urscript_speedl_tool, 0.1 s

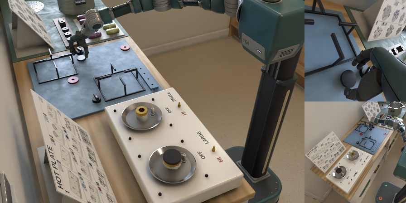R -367 859 1381, 1 100 0, -89 1 46, 54, tips 15 12 124, 24 81 125, 6 81 125, -10 40 66, -22 39 60. Base. Camera 1767, -1 65 76, 100 2 0

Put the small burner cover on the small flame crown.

speedl(in_tool([0.003, 0.000, 0.044, 0.00, 0.00, 0.00]), a=5)
rq_move(115)
set_thumb([-0.001, 0.016, 0.000])
set_index([0.000, -0.015, 0.000])
set_middle([0.000, 0.000, 0.000])
set_ring([0.000, 0.000, 0.000])
set_little([0.000, 0.000, 0.000])
set_base([0.000, 0.000, 0.00])
